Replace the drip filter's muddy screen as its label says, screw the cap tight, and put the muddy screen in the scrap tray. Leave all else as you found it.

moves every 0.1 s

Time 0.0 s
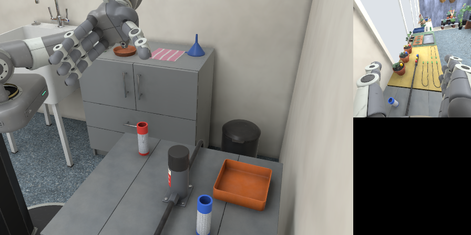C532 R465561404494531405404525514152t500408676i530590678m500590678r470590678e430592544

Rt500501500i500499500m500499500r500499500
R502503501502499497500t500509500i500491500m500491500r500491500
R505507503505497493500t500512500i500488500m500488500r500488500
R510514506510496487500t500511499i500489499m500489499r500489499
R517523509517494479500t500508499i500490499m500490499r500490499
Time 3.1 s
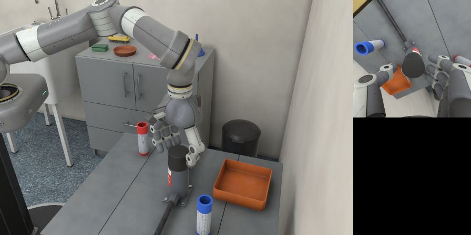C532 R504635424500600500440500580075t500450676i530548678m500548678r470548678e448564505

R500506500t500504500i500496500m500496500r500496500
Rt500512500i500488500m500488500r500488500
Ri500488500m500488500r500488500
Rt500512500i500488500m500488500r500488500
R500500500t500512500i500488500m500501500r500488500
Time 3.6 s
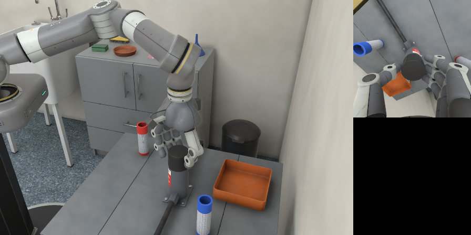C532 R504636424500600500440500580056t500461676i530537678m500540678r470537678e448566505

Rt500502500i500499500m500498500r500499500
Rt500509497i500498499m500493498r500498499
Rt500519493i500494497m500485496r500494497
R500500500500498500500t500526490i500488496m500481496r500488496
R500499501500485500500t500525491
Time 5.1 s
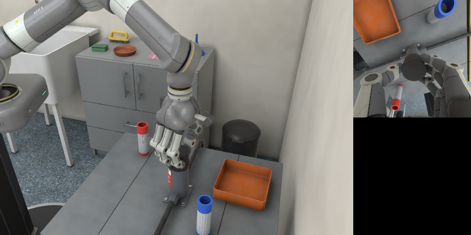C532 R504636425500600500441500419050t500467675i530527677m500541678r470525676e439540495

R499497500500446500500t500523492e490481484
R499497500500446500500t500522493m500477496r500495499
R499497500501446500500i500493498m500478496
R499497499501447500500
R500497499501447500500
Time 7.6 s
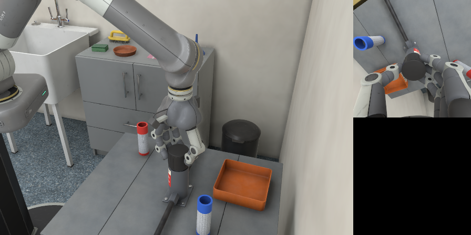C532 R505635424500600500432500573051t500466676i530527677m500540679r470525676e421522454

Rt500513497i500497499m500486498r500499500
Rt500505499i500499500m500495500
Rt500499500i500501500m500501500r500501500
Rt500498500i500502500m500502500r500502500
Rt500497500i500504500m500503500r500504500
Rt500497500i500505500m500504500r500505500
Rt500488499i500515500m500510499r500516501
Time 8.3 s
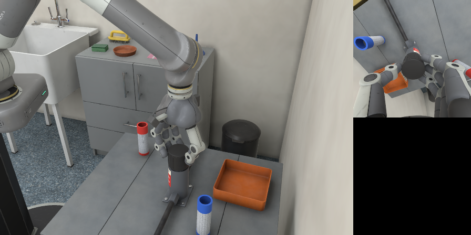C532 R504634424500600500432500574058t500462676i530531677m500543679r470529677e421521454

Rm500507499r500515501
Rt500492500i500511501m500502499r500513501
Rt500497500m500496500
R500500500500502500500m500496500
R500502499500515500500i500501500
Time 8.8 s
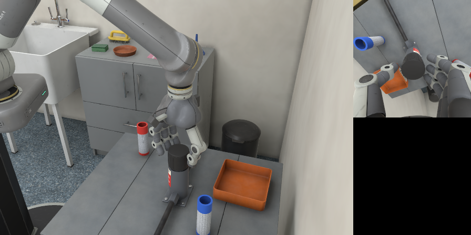C532 R504634424500600500434500575071t500452676i530545678m500547678r470545678e421522454

R499504499500530500500
R499503499500542500500
R498500499500550500500
R498499500500553500500
R499499500500554500500
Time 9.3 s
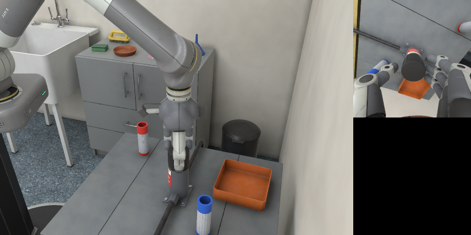C532 R504635424500600500509500600071t500452676i530545678m500546678r470545678e423522460

R499500501500554500500
R498500501500554500500
R498500501500553500500
R499500501500553501500
R499500501500554501500e508505519
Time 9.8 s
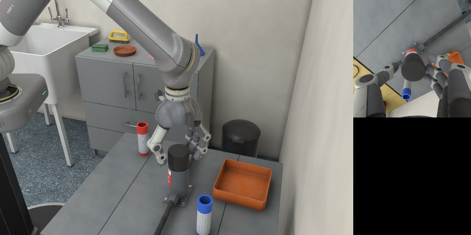C532 R503635424500600500591500542071t500452676i530545678m500546678r470545678e426523468

R500500502500554500500
R500499502499553500500
R500500501500553500500
R501500502500554500500
R501500501500554500500e508510520
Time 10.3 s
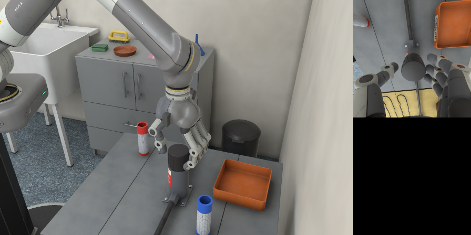C532 R503635425500600500582500443071t500452676i530545678m500546678r470545678e430526478

R501500501500553500500
R501500501500553500500
R502500500500554500500
R502500500500554500500
R502500500499553500500e510517520
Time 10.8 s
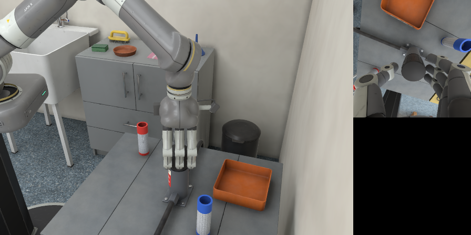C532 R504635425500600500492500400071t500452676i530545678m500546678r470545678e435533488

R501500500499553500500
R501500500500554500500
R501500499500554499500
R501501498500553500500e511523516
R500501499500553500500
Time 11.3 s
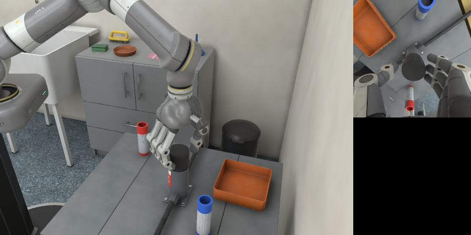C532 R504635425500600500410500456071t500452676i530545678m500546678r470545678e441544497

R500501498500554500500
R500500498500554500500
R500500498500553500500
R499500499500552500500e509528510
R499500499500545500500
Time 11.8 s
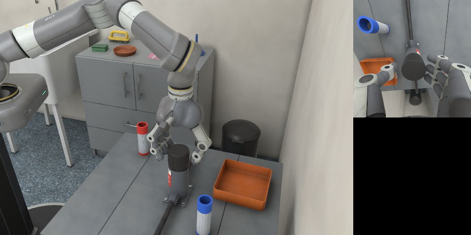C532 R504635424500600500417500555071t500452676i530546678m500546678r470545678e446558504

R499500499500536500500t500504500i500496500m500496500r500496500
R500500499500520500500t500512500i500488500m500488500r500488500
R500501499500506500500t500512500i500488500m500488500
Rt500512500i500489500m500493500r500489500
Rt500503499i500500499m500497499r500501500
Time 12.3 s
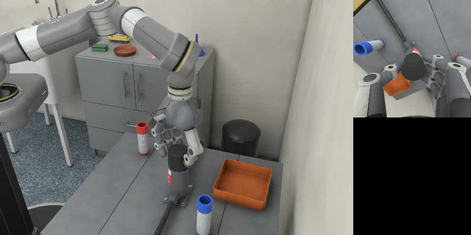C532 R504635424500600500440500580054t500463676i530534678m500540679r470534678e448564505

R500500499t500511497i500497499m500491498r500498499
Rt500521492i500492497m500485496r500493497
Rt500524492i500490497m500483496r500490497
Rt500527491i500487497m500477495r500487497
Rm500475495
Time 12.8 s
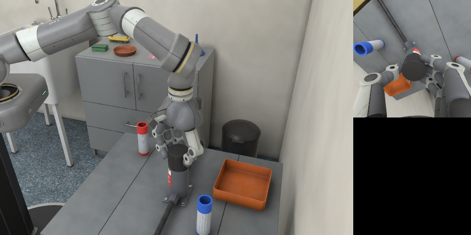C532 R505635424500600500440500580051t500467674i530528676m500541678r470526675e448564504

Rt500526491i500490498m500474495
Rr500494499
hold
R499499501500498500500
R499498501500485500500
R500498501500470499500
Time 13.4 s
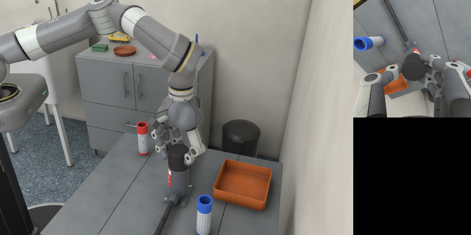C532 R505635424500600501428499569051t500466675i530527676m500541678r470524676e447562504

R500498501500457499500
R499498501499449500500
R499497501499446500500
R499497501500446500500e490476491
R499497501500446499500
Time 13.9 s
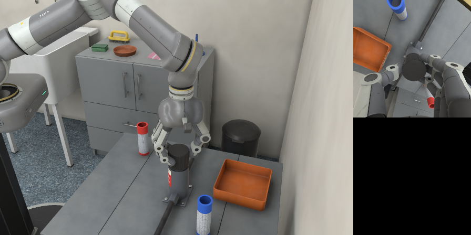C532 R505635425499600500402499479051t500467675i530527676m500541678r470524676e443549499

R499497501500446499500
R499497500500445499500
R499497500500446500500
R499497500500446500500t500525492
R499497499500446499500e489481484
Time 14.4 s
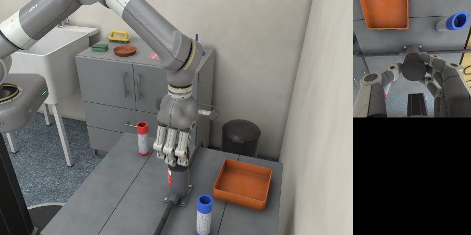C532 R504635425499600500469499405051t500466675i530527676m500541678r470524676e437536491

R499497499501446499500
R499497499501446500500
R500497499500446500500
R500497499500446500500t500524492i500493498m500476495r500496499
R500497499501446500500m500477495
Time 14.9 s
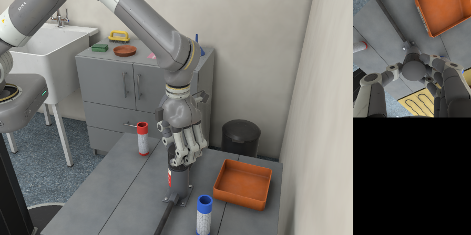C532 R503635425500600499567500426051t500466675i530526676m500540679r470524676e431528481

R500497499501447500500t500524493e492491483
R500497499501447500500t500523493i500494498
R501497499500446500500r500497499
R501497499500446500500
R501497499501446500500
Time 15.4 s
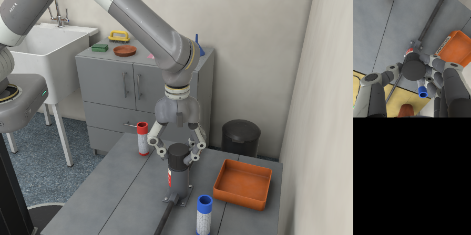C532 R503634424500600499598500520051t500466675i530526676m500540679r470524676e426523471

R501497500501446500500t500522494m500478496
R501497500500446500500i500494499e495497487
R501497500500446500500t500521494
R502497501500447500500t500520494i500494498m500478495r500497499
R501497501500447500500t500519494i500495498m500479495r500498499
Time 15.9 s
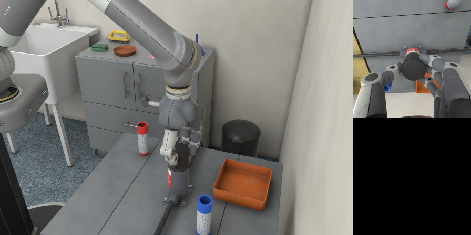C532 R504634423501600500532500595051t500466676i530527677m500540679r470524676e423522462

R501497501500446500500t500517495i500496499m500480496
R501497501500446501500r500499499
R501496501500448500500
R500497501500455500500
R500497501500464500500
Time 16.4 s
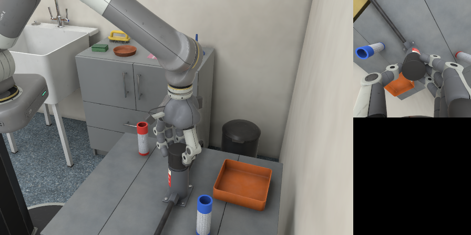C532 R504634424500600500442500581051t500466676i530527677m500541679r470525676e421522454

R500497501500479500500
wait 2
Rt500513497i500497499m500485497
Rt500504499i500499500m500495499r500499500
Rt500499500i500501500m500501500r500501500
R499497500t500498500i500502500m500502500r500502500
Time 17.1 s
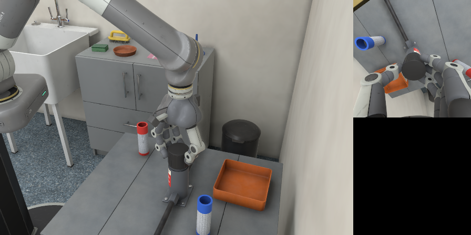C532 R505634424500600500433500574054t500465676i530528677m500542679r470525676e420522453

Rt500497500i500504500m500503500r500504500
Rt500496500i500504500m500504500r500505500
Rt500488499i500515500m500510499r500517501
Rt500489500m500506500r500516502
Rt500492500i500511501m500501499
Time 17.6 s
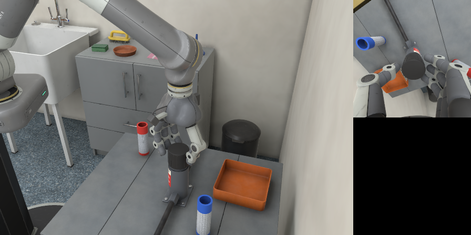C532 R504633424500600500433500574071t500455676i530540677m500550679r470539677e420521453

Rt500497500m500496499r500506501
R500501500500502500500
R500502500500515500500i500501500
R499503500500530500500
R499503500500542500500
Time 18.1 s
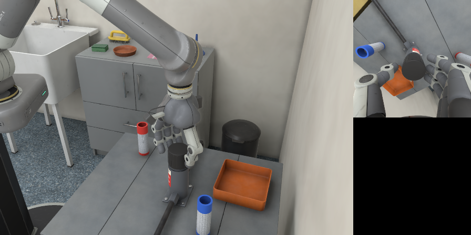C532 R504634424500600500452500588071t500452676i530545678m500546678r470545678e421522454

R498501500500550500500
R498500500500553500500
R498499500500554500500
R498500501500554500500
R499500501500554500500
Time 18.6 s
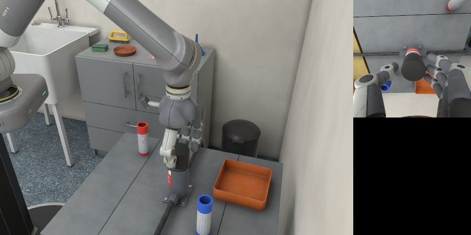C532 R503634424500600500549500587071t500452676i530545678m500546678r470545678e423521461

R499500501500554500500
R499499501500553500500e507503519
R499499501500553500500
R500500502500554500500
R500501502500554500500
